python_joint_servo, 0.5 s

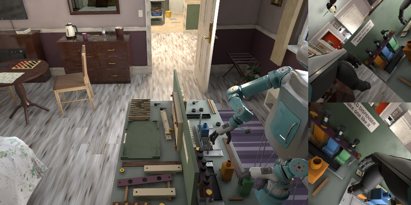R joints 59 18 -79 110 22 -96 82, 437 -22 165, 0 0 -100, 100 -3 0, 70, tips 15 4 125, 21 89 126, 4 89 125. L joints 66 90 -82 133 40 -37 51, 411 326 238, 20 -5 -98, -95 25 -21, 60, tips 15 -9 125, 21 -84 125, 4 -85 125. Torso joints 421. Base. Camera 818 914 1050, 1 -84 -54, -100 0 -2
right.servo_j([1.028, 0.315, -1.378, 1.915, 0.379, -1.682, 1.436])
right.gripper.move(0.070)
right.move_thumb(0.015, 0.004, 0.125)
right.move_index(0.021, 0.089, 0.126)
right.move_middle(0.004, 0.089, 0.125)
left.servo_j([1.161, 1.578, -1.437, 2.316, 0.694, -0.649, 0.892])
left.gripper.move(0.060)
left.move_thumb(0.015, -0.009, 0.125)
left.move_index(0.021, -0.084, 0.125)
left.move_middle(0.004, -0.085, 0.125)
torso.move(0.421)
base.move(0.000, 0.000, 0.000)

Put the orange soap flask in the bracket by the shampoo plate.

right.servo_j([1.031, -0.028, -1.472, 1.625, 0.326, -1.700, 1.544])
right.move_index(0.021, 0.089, 0.125)
left.servo_j([1.162, 1.578, -1.435, 2.317, 0.696, -0.650, 0.892])
